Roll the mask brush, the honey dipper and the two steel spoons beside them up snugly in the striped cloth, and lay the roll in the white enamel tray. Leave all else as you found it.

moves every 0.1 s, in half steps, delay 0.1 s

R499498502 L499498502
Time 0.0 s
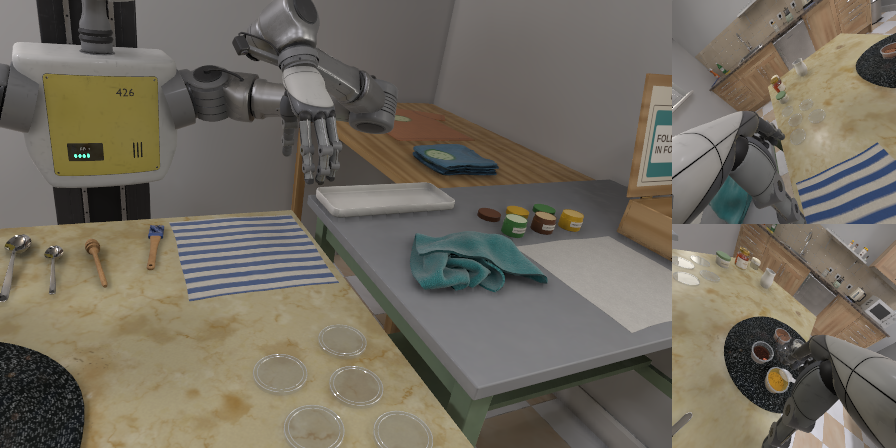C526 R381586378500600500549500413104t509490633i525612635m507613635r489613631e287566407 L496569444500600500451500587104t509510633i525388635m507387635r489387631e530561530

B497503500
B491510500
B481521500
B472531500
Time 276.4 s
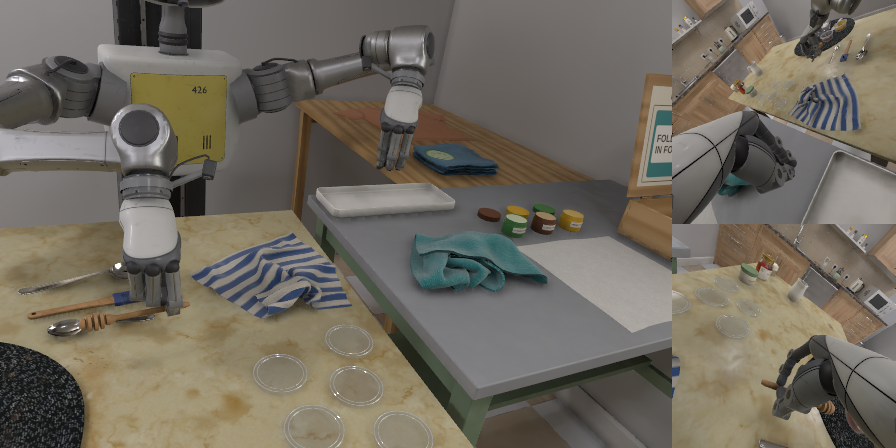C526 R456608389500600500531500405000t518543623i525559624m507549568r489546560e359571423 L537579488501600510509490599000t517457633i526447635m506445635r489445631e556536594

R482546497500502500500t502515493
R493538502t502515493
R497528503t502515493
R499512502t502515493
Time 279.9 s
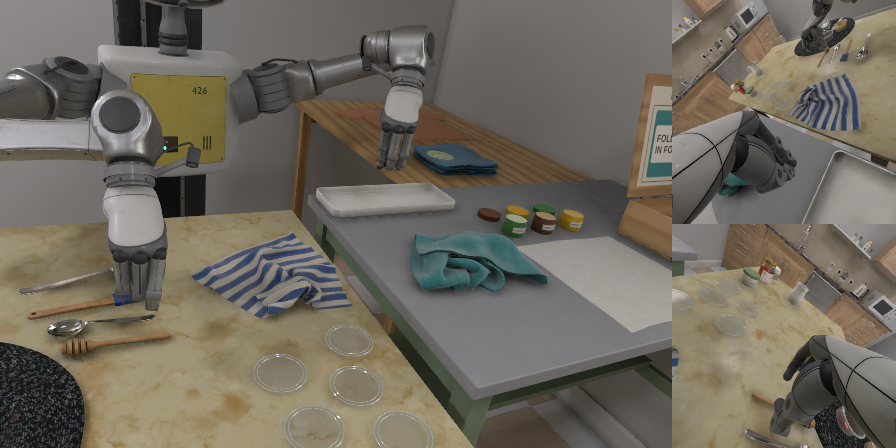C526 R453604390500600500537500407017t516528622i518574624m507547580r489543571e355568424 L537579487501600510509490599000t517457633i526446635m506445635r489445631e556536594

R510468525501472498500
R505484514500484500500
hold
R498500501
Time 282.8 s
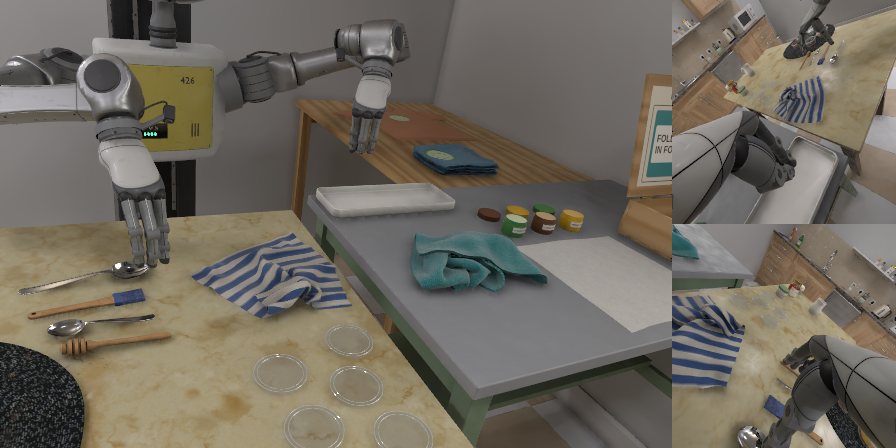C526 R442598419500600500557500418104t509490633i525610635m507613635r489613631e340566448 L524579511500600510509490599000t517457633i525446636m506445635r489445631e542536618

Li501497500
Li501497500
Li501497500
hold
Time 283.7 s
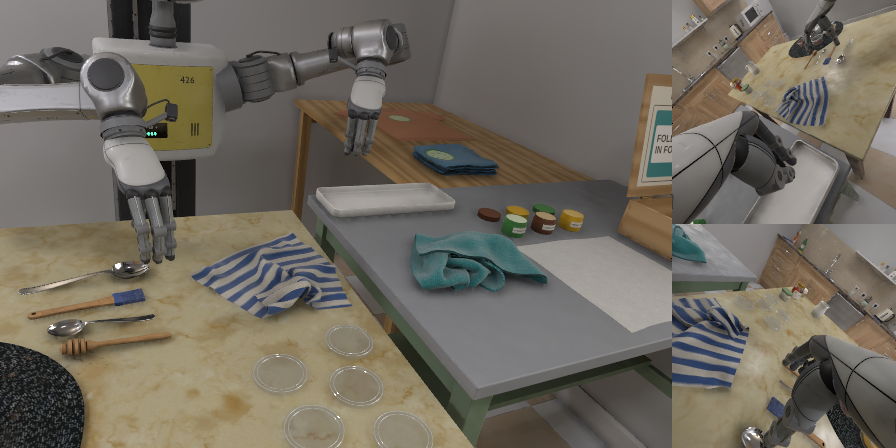C526 R444597421500600500560500420094t510497634i525606636m506608635r489608631e341566448 L520580507500600508501492600007t517462633i527439638m506439635r489440632e543536614

R530502519501486498500t501509500i500490500m500489500r500490500 L457516447494470498500i498488499m500490500r500488500
R530504519501486498500t501509500i500489500m500489500r500489500 L457516447494470498500t500502500i499495499
R530504519500486500500t502510500i500490500m500489500r500489500 L457516447494470498500m500496500
R530504519498486499500t501509500i500490500m500489500r500489500 L457518445494470498500i500500499e495502414
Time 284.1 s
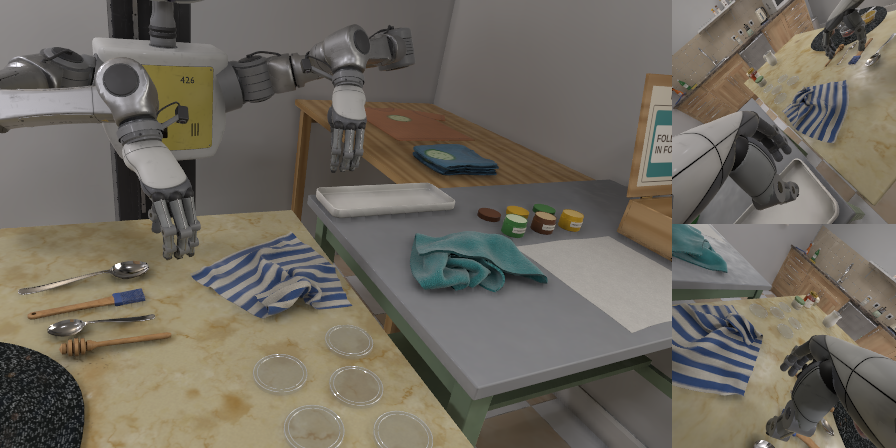C526 R450598424500600500567500425072t511507634i525595636m506596635r489596631e346567447 L513584497499600505482495598040t514479634i526421636m506424635r489422632e544537600

R530502519499486498500t501509500i500489500m500489500r500489500 L459518447494468498500t500499500
R528502518501484498500t501508500i500495500m500495500r500495500 L460518450494470498500i499501500
R528504518500484500500t500502500i500495500m500496500r500496500 L463520454496474499500
R529504516500486500500t500503500m500498500 L469524462496478499500t500499500i499501500
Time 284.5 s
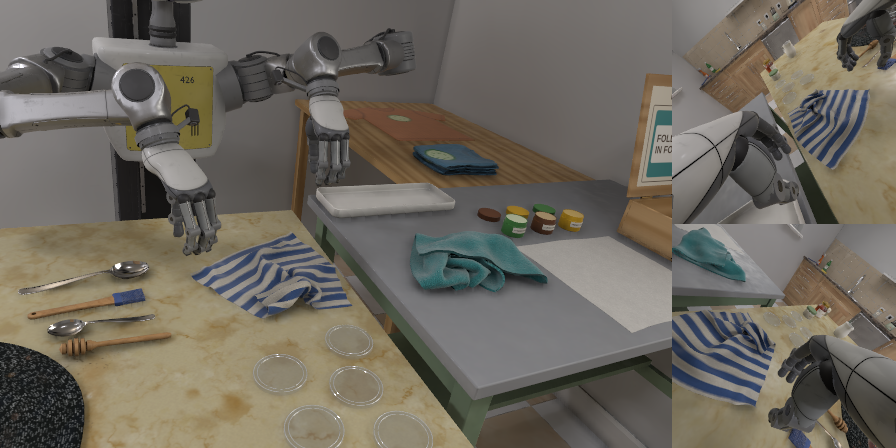C526 R458600428500600500575500434045t514520634i525581636m506581635r489581631e351568447 L504588484500600501458499591041t514478634i526420636m506421635r489421632e543538582

R525506515500488500500t500503499i500495499 L477528471498482499500
R521506514501488498500t500501500i500499500 L482532476498484499500
R517510513501490498500t500501500 L485534479500486500500
R514510510500492500500 L484534481500488500500
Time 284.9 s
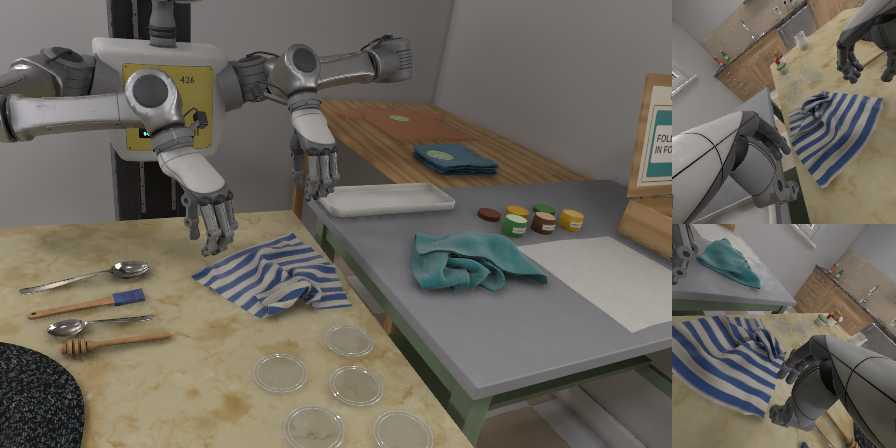C526 R463601431500600500581500441039t514523634i525577635m506579635r489580631e355569447 L499594477500600500445500584040t514477634i525421636m506421635r489421632e540541570

R511512507500492500500 L486534482500488500500
R511514507500492500500 L486534482498488499500e486516461
R509516507500492500500 L486534482500488500500
R508514508500494500500 L486530482500488500500
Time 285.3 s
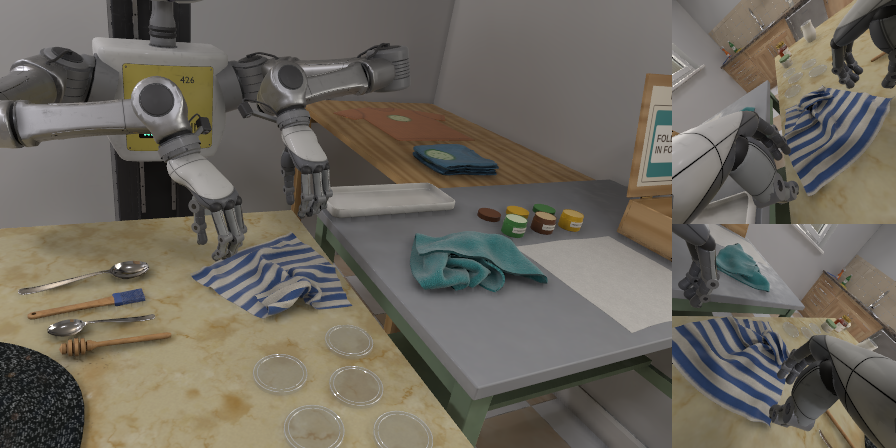C526 R466604432500600500584500446040t514523634i525578636m506579635r489580631e357571447 L496602473500600500438500578040t514477634i525421636m506421635r489421632e538544562

L491518489
hold
hold
R499498502 L499498502
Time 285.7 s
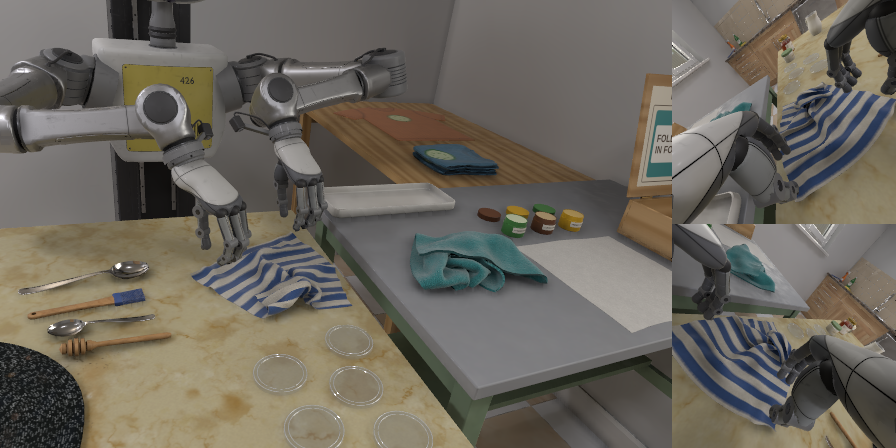C526 R467606433500600500586500449040t514523634i525578636m506579635r489580631e358573447 L494606470500600500434499575040t514477634i525421636m506421635r489421632e536546557

hold
hold
hold
R499500502 L499498502
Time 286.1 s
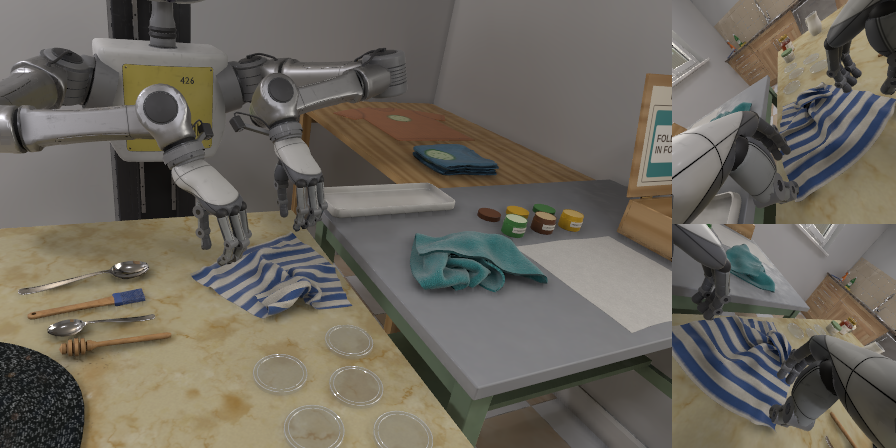C526 R467606433500600500586500449040t514523634i525578636m506579635r489580631e358573447 L494606470500600500434500575040t514477634i525421636m506421635r489421632e536547557

hold
hold
R499498502
Re502498501 L499498502
hold
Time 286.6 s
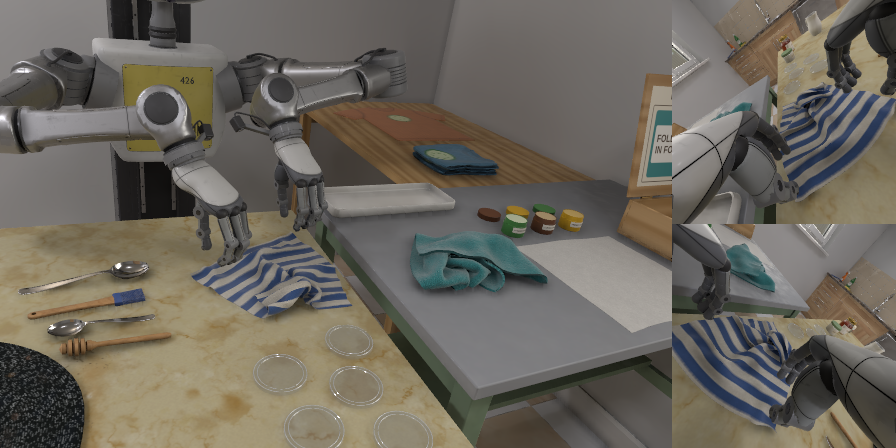C526 R467607433500600500586500449040t514523634i525578636m506579635r489580631e358573447 L494606470500600500434500575040t514477634i525421636m506421635r489421632e536547557

hold
R501528496 L505530495
R505554491500502500500 L511556489
R505560491 L509562488
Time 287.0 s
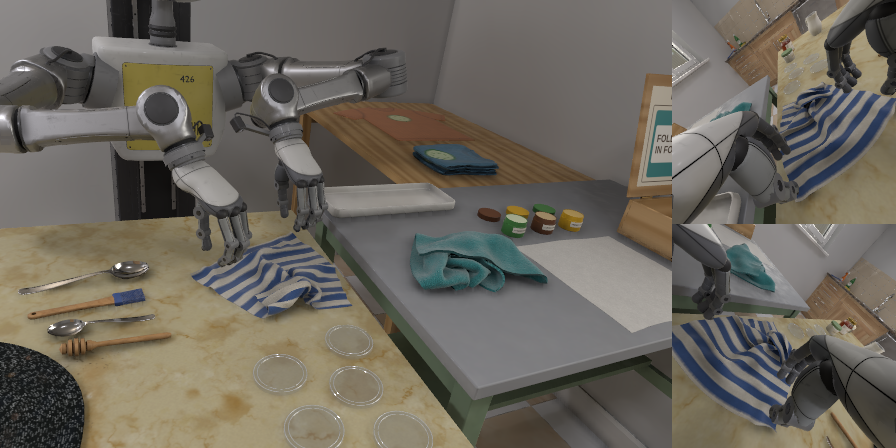C526 R468607433500600500586500449040t514523634i525578636m506579635r489580631e358573447 L494607470500600500434500575040t514477634i525421636m506421635r489421632e536548557

R501542496 L504544495
R498518499499500498500 L500520500
L499504502
R499502502
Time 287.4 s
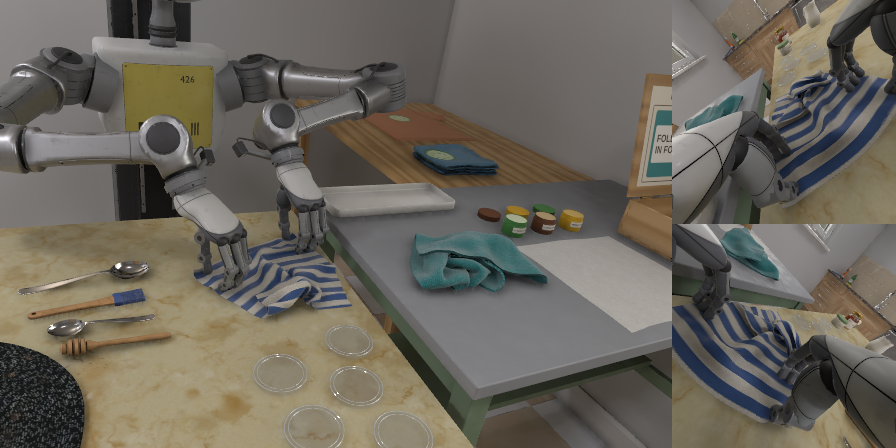C526 R468618431500600500585500448040t514523634i525578636m506579635r489580631e358579448 L496618468500600500434500575040t514477634i525421635m506421635r489421632e537554555

hold
Rt500502500i500497500m500498500r500498500 Lt500499500i500502500m500501500r500503500
R500502500t501505500i500494500m500495500r500495500 L500502500t501496500i500505500m500505500r500506500
R502502499 L502504499
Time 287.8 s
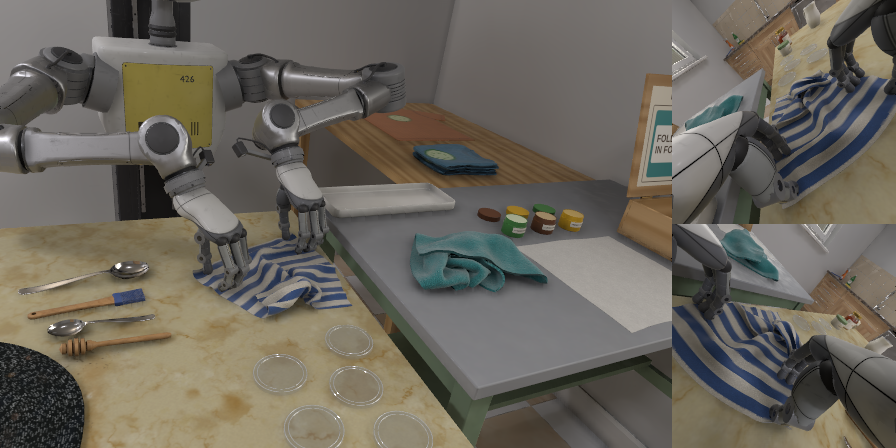C526 R468618431501600500585500448038t514524634i525577636m506578635r489578631e358579448 L496618468500600500434500575039t514477634i525422635m506422635r489423632e537554556

R505502497t501505500i500494500m500495500r500495500 L503504497t501496500i500505500m500505500r500506500
R505502497t501504500i500494500m500495500r500495500 L505504497t501496500i500505500m500505500r500506500
R505502497t501504500i500494500m500495500r500495500 L505504497i500505500m500505500r500506500
R505502497t501504500i500494500m500495500r500495500 L505504497t501496500i500505500m500505500r500506500
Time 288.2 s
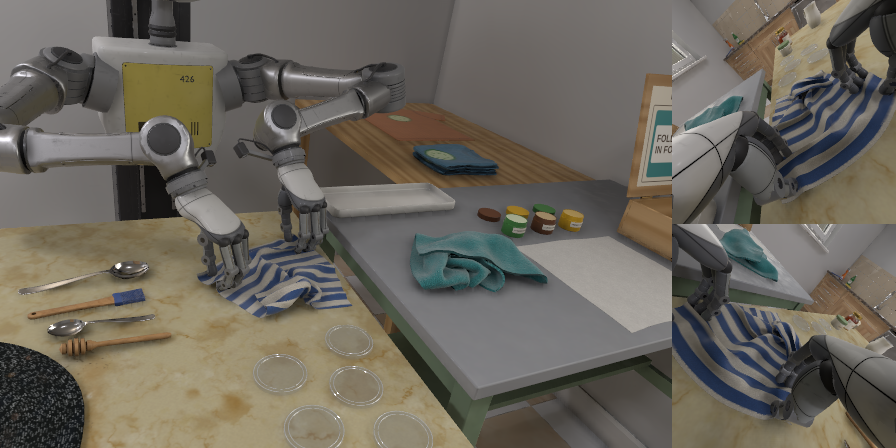C526 R469618430501600500585500448025t515529634i525569636m506571635r489572631e359579448 L497618467500600500434500575028t515473634i525428635m506429635r489431632e537554555

R505502497t501504500i500494500m500495500r500495500 L504504495t501496500i500505500m500505500r500506500
R505504497t501504500i500494500m500495500r500495500 L503506497i500505500m500505500r500506500
R507504498t501505500i500494500m500495500r500495500 L503504497t501496500i500505500m500505500r500506500
R507504498t501505500i500494500m500495500r500495500 L503504497t501496500i500505500m500505500r500506499
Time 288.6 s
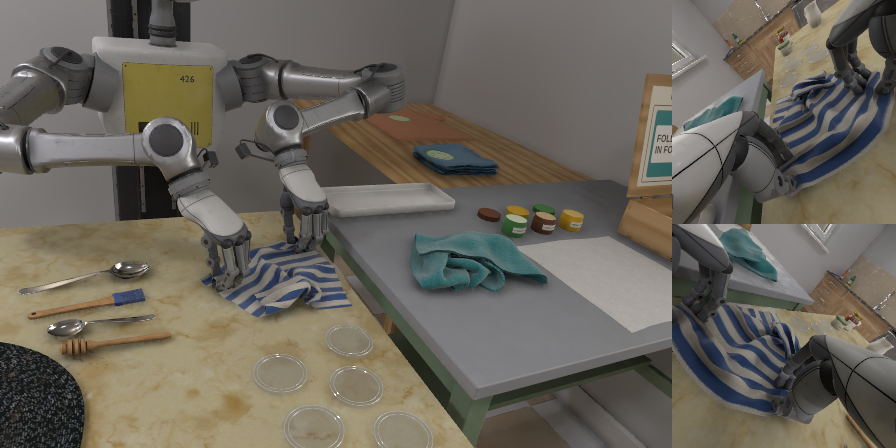C526 R471618430501600500585500448014t516533634i525562636m506565635r489566631e360579448 L498618466500600500434500575018t515469634i525435635m506435635r489438632e537555555

R505502497t501505500i500494500m500495500r500495500 L504506495t501496500i500505500m500505500r500506499
R505504497t501505500i500494499m500495500r500495500 L505506497t501496500i500505500m500505500r500506500
R505504497t501505500i500494499m500495500r500495500 L505504497t501496500i500504500m500505500
R505502497t501505500m500495500r500495500 L505504497t501496500i500505500m500505500r500504500
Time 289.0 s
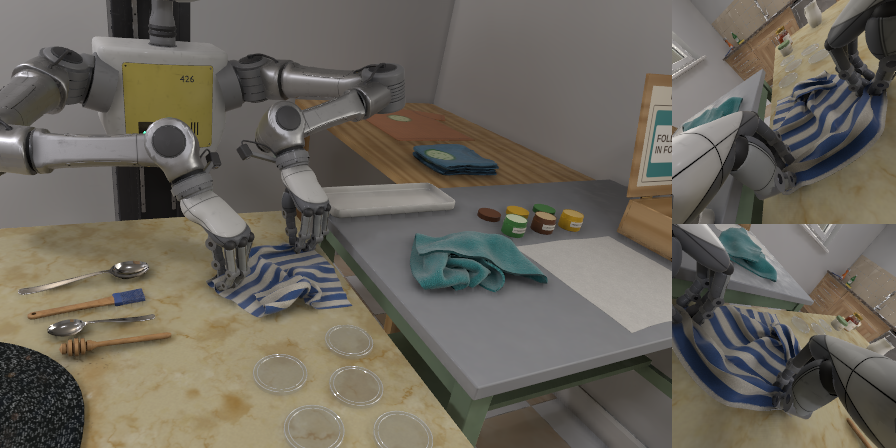C526 R472618429500600500585500448003t517539634i525555636m506559635r489560631e362579448 L499618465499600500434500575009t516466634i525441635m506440635r489445631e537555555

Rt501506500m500495500r500495500 L503506497t501496500i500505500m500505500
R502504501t500502499m500494499r499495500 Lt501496500i500504500m500505500
Rt501508498i499496499m500497499r499496500 Lt501496500i500504499m500504500
Rt502516495i498491497m500496498 Lt501495500
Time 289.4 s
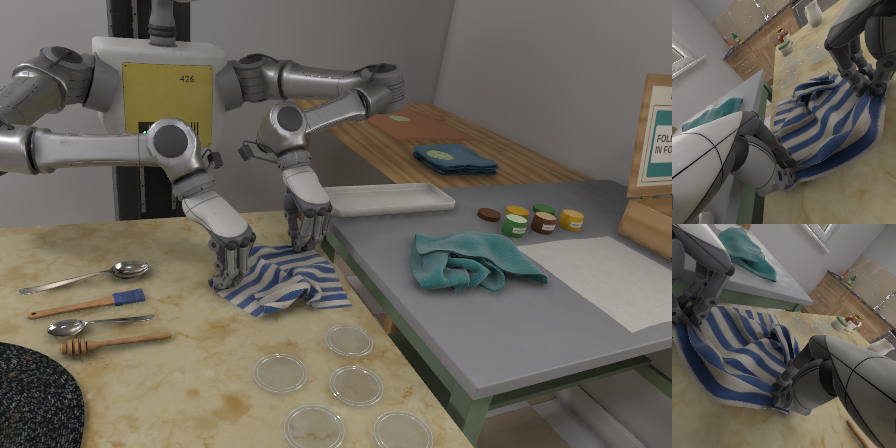C526 R473617428500600500585500448000t516538635i525554636m507555636r489553632e362579448 L500618464499600500434500575000t516462634i525446636m506447635r489449631e537555555

Rt503523492i497488495m499494496 Lt500496499m500501499
Rt503524491 Lt501488496i498506498m500504498
Rt503524491 L499506502t502481493i497510496m499506497
Rt503523492 Lt502479493i497511496m499507497
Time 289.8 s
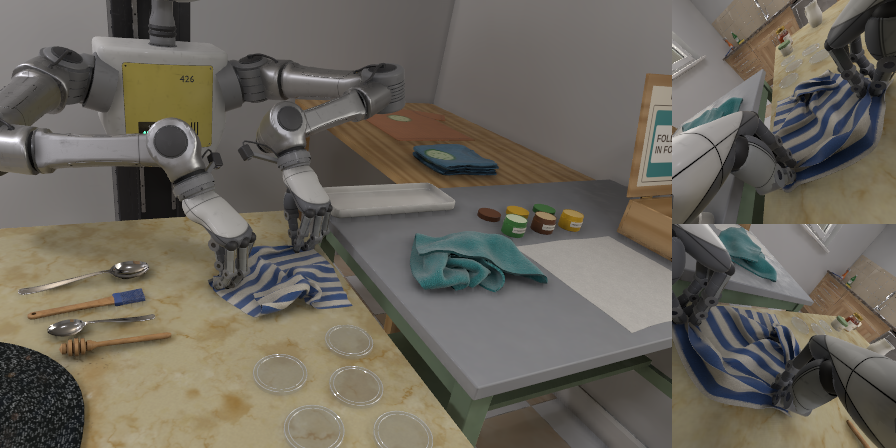C526 R473617428500600500585500448000t517540635i526553635m506555635r488552632e362579448 L500618464499600500434500575000t517461634i525448635m507447636r489449631e537555555

R500502500t502521492 Lt502480493
Rt502521492 Lt502480493
Rt502521492 Lt502479493i497510496m500506497
R499500502t502521492 L499504502t502479493
R499492502t502521492 L499496502t502479493
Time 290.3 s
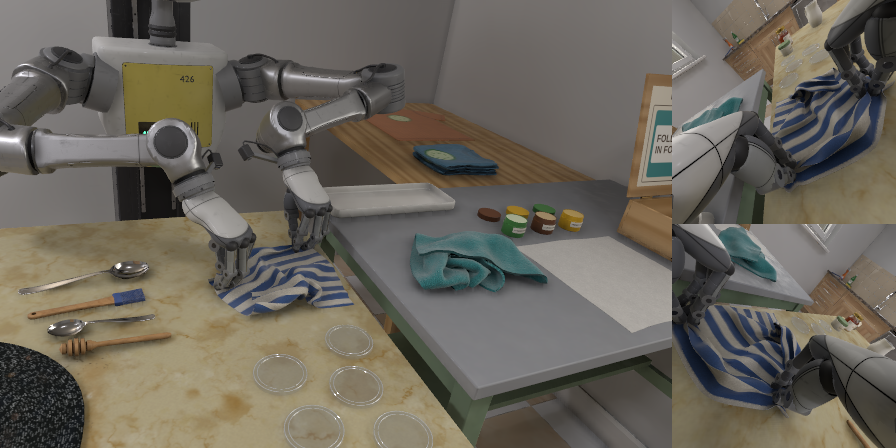C526 R473618428500600500585500448000t517542635i527553636m506553635r488552632e362579448 L500618464499600500434500575000t517461635i525449635m506448635r489449631e537555555

R499480502t502521492 L499484502t502479493
R499464502t502521492 L498466501t502479493
R497454503t502521492 L497454503t502479493
R498468501t502521492 L497466503t502479492
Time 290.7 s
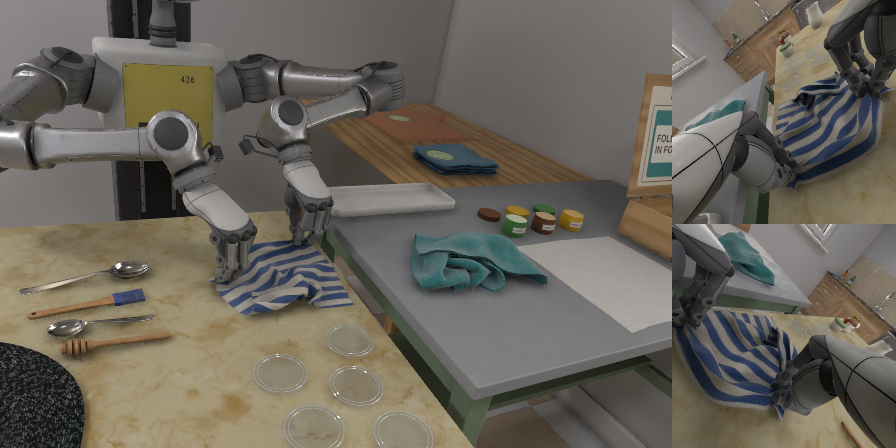C526 R473613428500600500585500448000t517542635i527553636m506553635r488552632e363577448 L500614464499600500434499575000t517460635i526449635m506448636r489449631e537553555

Rt502521492 Lt502479492
R500498500t502521492 L500498500t502479492
Rt502521492 Lt502479492
Rt502521492 Lt502479492
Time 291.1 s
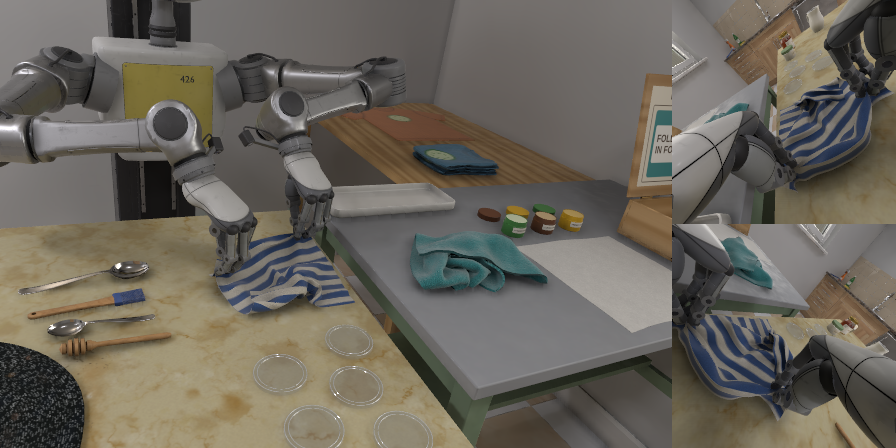C526 R473610428500600500585500448000t517542635i527553636m506553635r488552632e363575448 L500611464499600500434499575000t517460635i526448635m506448636r489449631e536551556

Rt502521492 Lt502479492
Rt502521492 Lt502479492
R498498501t502521492 Lt502479492
Rt502521492 Lt502479492
Rt502521492 Lt502479492
Rt502521492 Lt502479492
Rt502521492 Lt502479492
R494482498500508500500t502521492 L499480496t502479492
R483452493500520500500t502521492 L505450483500502500500t502479492
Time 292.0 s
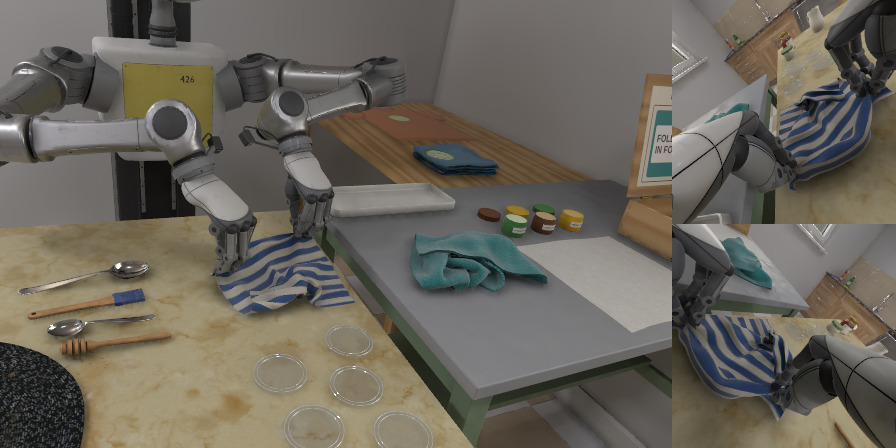C526 R472610428500600500585500448000t517542635i527553636m506553635r488552632e363575448 L500611464500600500434500575000t517460635i526448635m506448636r489449631e536551556

R476430489500528500500t502521492 L507426473t502479492
R473424486500532500500t502521492 L508418469501504498500t502479492
R477422485499532502500t502521492 L509418467499504498500t502479492e479462486
R480422482499530502500t502521492 L511420466498504499500t502479492e479464486
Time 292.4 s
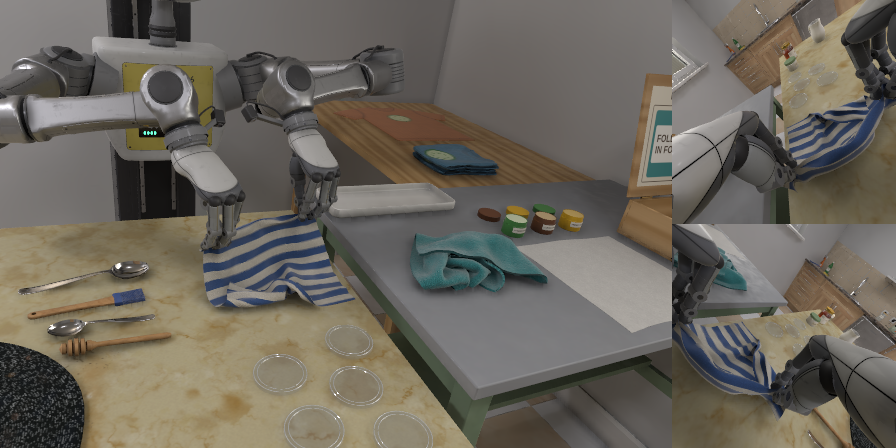C526 R468597426501600500573500431000t517542635i527554636m506553635r488552632e362569448 L502596458500600501436499577000t517460635i526448635m506448636r489449631e534545554

R485418479500526500500t502521492 L512418464498506499500t502479492e478466483
R490416476500520500500t502521492 L513416460500510500500t502479492e477470479
R497416474500514500500t502521492 L514416458500512500500t502479492e475472479
R500416471498510501500t502521492 L514416458498512499500t502479492
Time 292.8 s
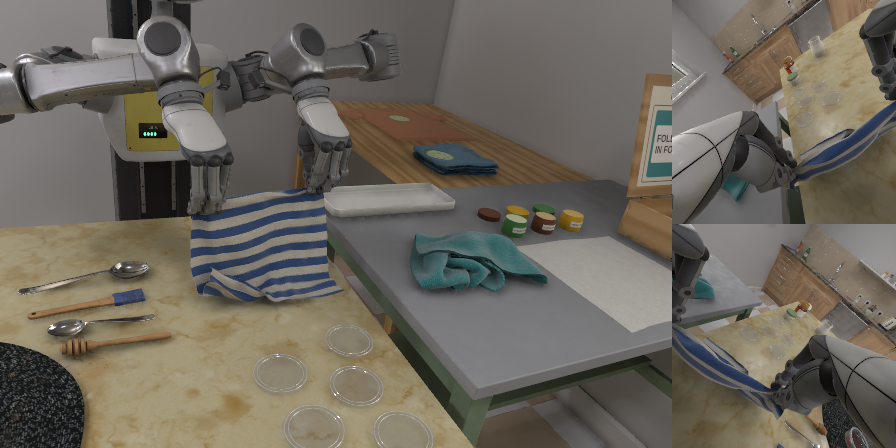C526 R465582421500600501561500421000t517542635i527554636m506553635r488552632e364559448 L504582451500600501439500579000t517460635i526448635m506448636r489449631e530537552

R500414471498510501500t502521492 L514416458498510499500t502479492
R500414471498512499500t502521492e533446515 L514416458498510499500t502479492
R501414473500512500500t502521492e534444520 L514416458498512499500t502479492
R500414471500512500500t502521492 L514418458499512498500t502479492
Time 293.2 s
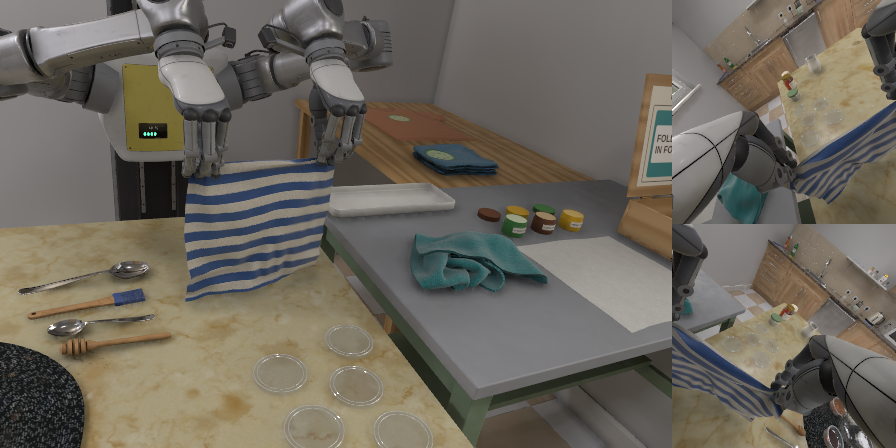C526 R466563414500600500554500416000t517542635i527554636m506553635r488552632e370548451 L507562441499600500446499584000t517460635i526448635m506448636r489449631e524531547

R500434479498508499500t502520492 L511434468499508498500t502479492
R499466489498504499500t502520492 L504466485t502479492
Rt502520492 Lt502479492
Rt502520492 Lt502479492
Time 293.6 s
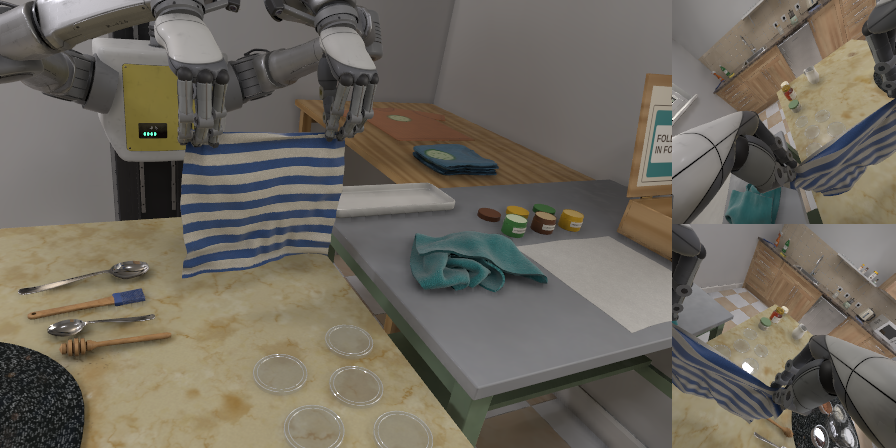C526 R466552410500600501549501413000t517542635i527554636m506553635r488552632e375540454 L509552435500600500451500587000t517460635i526448635m506448636r489449631e517527541

Rt502520492 Lt502479492
Rt502520492 Lt502479492
Rt502520492 Lt502479492
Rt502520492 Lt502479492
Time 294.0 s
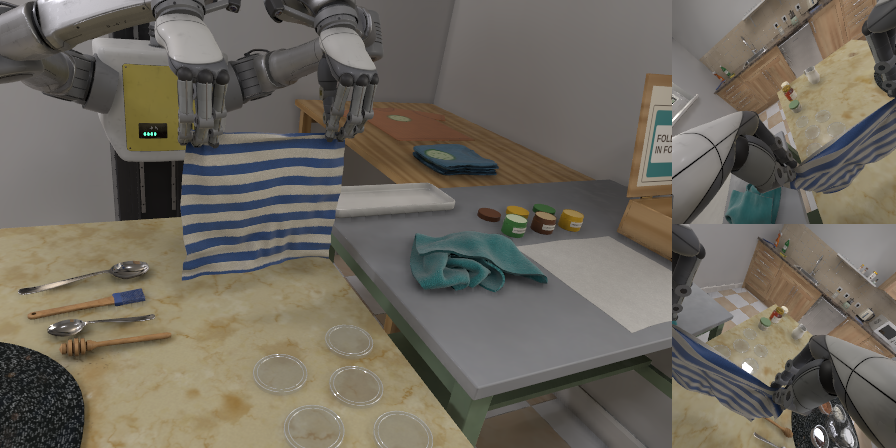C526 R466552410500600500549500413000t517542635i527554636m506553635r488552632e375540454 L509552435500600500451500587000t517460635i526448635m506448636r489449631e517527541

Rt502520492 Lt502479492
Rt502520492 Lt502479492
Rt502520492 Lt502479492
Rt502520492 Lt502479492
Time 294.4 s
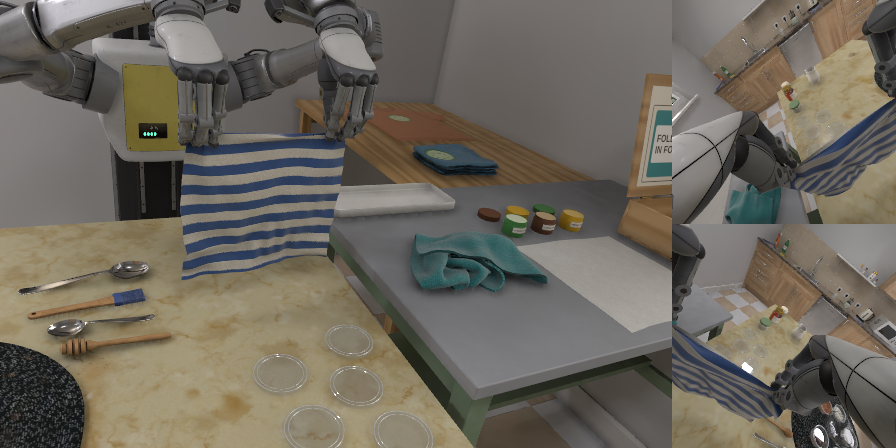C526 R466552410500600500549500413000t517542635i527554636m506553635r488552632e375540454 L509552435500600500451500587000t517460635i526448635m506448636r489449631e517527541

Rt502520492 Lt502479492
Rt502520492 Lt502479492
Rt502520492 Lt502479492
Rt502520492 Lt502479492
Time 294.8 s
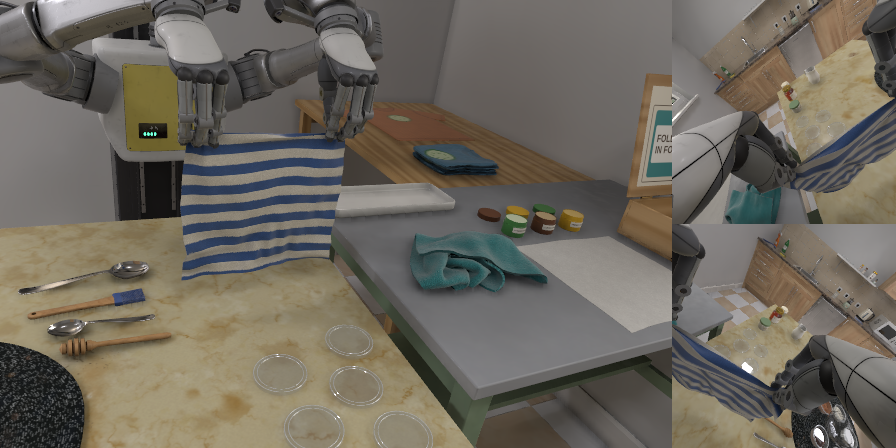C526 R466552410500600500549500413000t517542635i527554636m506553635r488552632e375540454 L509552435500600500451500587000t517460635i526448635m506448636r489449631e517527541

Rt502520492 Lt502479492
Rt502520492 Lt502479492
Rt502520492 Lt502479492
Rt502520492 Lt502479492
Rt502520492 Lt502479492
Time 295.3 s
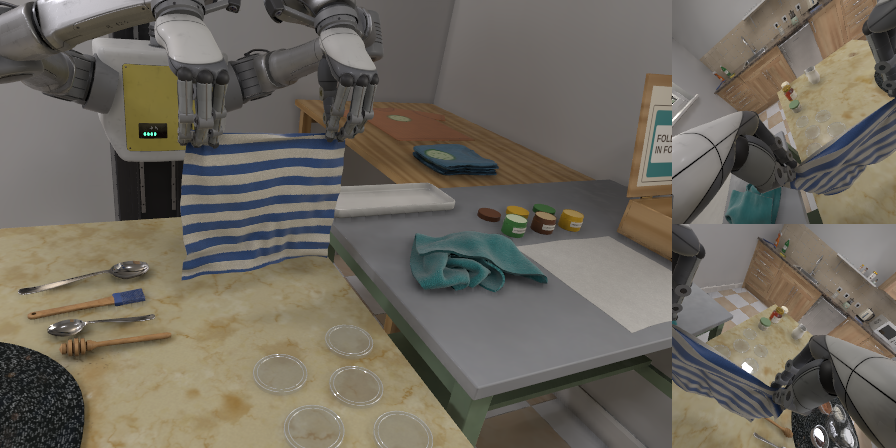C526 R466552410500600500549500413000t517542635i527554636m506553635r488552632e375540454 L509552435500600500451500587000t517460635i526448635m506448636r489449631e517527541

Rt502520492 Lt502479492
Rt502520492 Lt502479492
Rt502520492 Lt502479492
Rt502520492 Lt502479492
Rt502520492 Lt502479492
